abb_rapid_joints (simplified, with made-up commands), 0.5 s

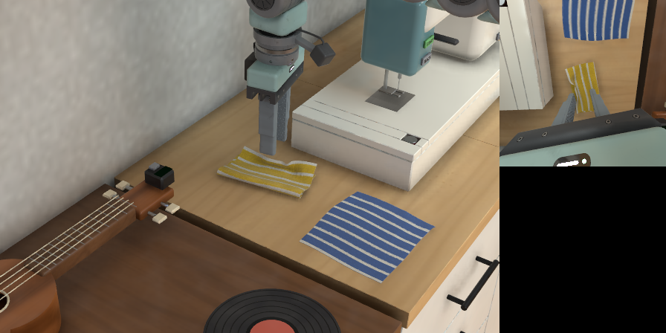R joints 42 25 -21 3 -10 -31 -12, 749 -122 67, 0 0 -100, -19 98 0, 34. Torso joints 358. Camera 153 798 763, 47 -68 -56, -82 -58 1
MoveAbsJ [42.3,25.2,-21.2,3.4,-9.6,-30.9,-12.5], v10, fine, tool0;
g_MoveTo 33.8;
Set_torso [358.3];

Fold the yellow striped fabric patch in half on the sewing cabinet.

MoveAbsJ [47.5,24.8,-24.9,4.5,-12.0,-32.5,-11.6], v50, fine, tool0;
g_MoveTo 73.8;
